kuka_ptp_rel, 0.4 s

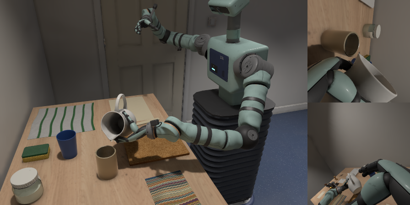R joints 64 76 -19 113 134 -56 80, 436 -123 429, -24 91 -32, 97 26 0, 81, tips 13 -10 103, 18 89 104, 3 90 105. L joints 32 43 -10 86 81 -32 135, 663 287 167, 67 -64 39, -58 -12 80, 81, tips 12 9 104, 18 -86 105, 3 -89 105. Torso joints 264. Camera 731 1022 624, -24 -86 -45, -96 27 0

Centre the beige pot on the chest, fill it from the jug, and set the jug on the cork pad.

R: PTP_REL {A1 0.01, A2 -0.05, A3 -0.04, A4 -0.07, A5 0.00, A6 -0.03, A7 -0.04}
L: PTP_REL {A1 -6.50, A2 2.03, A3 0.42, A4 7.17, A5 0.14, A6 5.47, A7 -17.46}
L: GRIP(69.1)
L: SET_thumb({thumb_x 0.4, thumb_y 1.0, thumb_z 0.2})
